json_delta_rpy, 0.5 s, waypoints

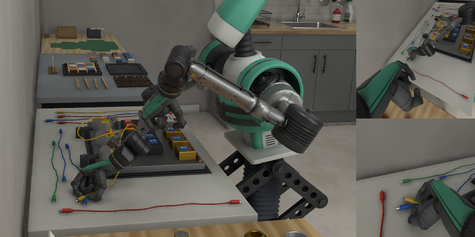R 599 185 -3, 35 39 -85, 75 -67 0, 12, tips 17 27 106, 17 66 107, 6 44 74, -10 40 66, -22 39 60. L 397 369 258, -42 -13 -90, -73 64 25, 11, tips 17 -28 107, 18 -66 108, 6 -43 74, -10 -40 66, -21 -39 59. Base. Camera 705 1623 680, -24 -93 -29, -97 24 4

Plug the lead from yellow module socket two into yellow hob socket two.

{"right": {"position": {"x": -11.8, "y": -13.8, "z": 19.3}, "rotation": {"roll": 0.2, "pitch": 0.0, "yaw": 0.0}, "grip": 0.12, "thumb": {"thumb_x": -0.3, "thumb_y": 0.7, "thumb_z": 0.1}, "index": {"index_x": 0.3, "index_y": 0.1, "index_z": 0.2}, "middle": {"middle_x": 0.0, "middle_y": 0.2, "middle_z": 0.6}, "ring": {"ring_x": 0.0, "ring_y": 0.2, "ring_z": 0.6}, "little": {"little_x": 0.6, "little_y": -0.3, "little_z": 0.1}}, "left": {"position": {"x": 0.2, "y": 0.0, "z": -0.1}, "index": {"index_x": -0.3, "index_y": 0.1, "index_z": 0.0}, "middle": {"middle_x": 0.0, "middle_y": -0.1, "middle_z": 0.2}, "ring": {"ring_x": -0.1, "ring_y": -0.4, "ring_z": 0.0}, "little": {"little_x": 0.2, "little_y": 0.0, "little_z": 0.1}}}
